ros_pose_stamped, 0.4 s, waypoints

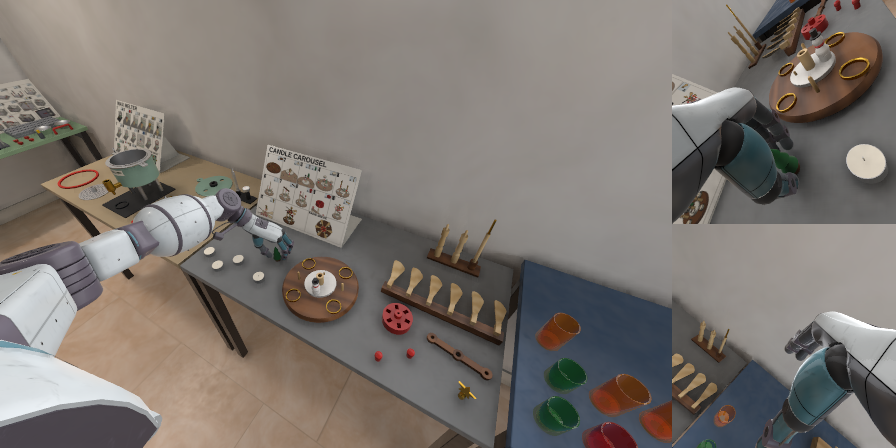R 561 -409 1332, 0 0 -100, 100 0 0, 119, tips 21 -14 152, 30 130 154, 6 130 155. L 672 436 813, 8 -8 -99, -26 96 -10, 33, tips 21 -31 153, 34 -85 155, 9 -85 154. Base. Head 18 42. Camera 108 26 1555, 71 23 -67, 31 -95 0
right_pose: {position: {x: 0.5606, y: -0.4093, z: 1.3318}, orientation: {x: 0.707, y: 0.707, z: 0.001, w: 0.000}}
right_gripper: {position: 0.1190}
right_thumb: {thumb_x: 0.0213, thumb_y: -0.0135, thumb_z: 0.1519}
right_index: {index_x: 0.0299, index_y: 0.1296, index_z: 0.1536}
right_middle: {middle_x: 0.0057, middle_y: 0.1303, middle_z: 0.1545}
left_pose: {position: {x: 0.6725, y: 0.4363, z: 0.8131}, orientation: {x: -0.135, y: 0.989, z: -0.046, w: 0.035}}
left_gripper: {position: 0.0335}
left_thumb: {thumb_x: 0.0213, thumb_y: -0.0311, thumb_z: 0.1530}
left_index: {index_x: 0.0337, index_y: -0.0849, index_z: 0.1548}
left_middle: {middle_x: 0.0090, middle_y: -0.0851, middle_z: 0.1544}
base: {forward: 0.0000, left: 0.0000, turn_left: 0.000}
head: {pan: 0.315, tilt: 0.733}

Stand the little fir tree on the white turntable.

right_pose: {position: {x: 0.5594, y: -0.4099, z: 1.3320}, orientation: {x: 0.707, y: 0.707, z: 0.002, w: 0.000}}
right_thumb: {thumb_x: 0.0213, thumb_y: -0.0134, thumb_z: 0.1520}
left_pose: {position: {x: 0.6725, y: 0.4359, z: 0.8128}, orientation: {x: -0.133, y: 0.989, z: -0.045, w: 0.036}}
left_gripper: {position: 0.0257}
left_thumb: {thumb_x: 0.0213, thumb_y: -0.0361, thumb_z: 0.1531}
left_index: {index_x: 0.0337, index_y: -0.0789, index_z: 0.1548}
left_middle: {middle_x: 0.0090, middle_y: -0.0800, middle_z: 0.1544}
base: {forward: -0.0001, left: -0.0004, turn_left: 0.000}
